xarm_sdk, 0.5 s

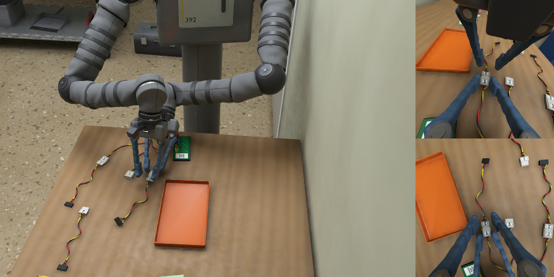R 495 -223 48, 29 -12 -95, -35 -94 1, 32. L 448 -203 22, 81 -26 -53, -31 -95 1, 23. Camera 1490 -183 971, -77 11 -63, 13 99 1
right.set_servo_cartesian([494.9, -223.2, 47.9, 179.5, -18.3, -20.5])
right.set_gripper_position(216)
left.set_servo_cartesian([447.8, -203.1, 21.5, 179.2, -58.2, -17.1])
left.set_gripper_position(156)

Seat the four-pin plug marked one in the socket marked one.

right.set_servo_cartesian([494.7, -222.4, 45.7, 179.7, -18.2, -20.5])
left.set_servo_cartesian([447.8, -202.7, 19.3, 179.1, -58.2, -17.0])
left.set_gripper_position(83)
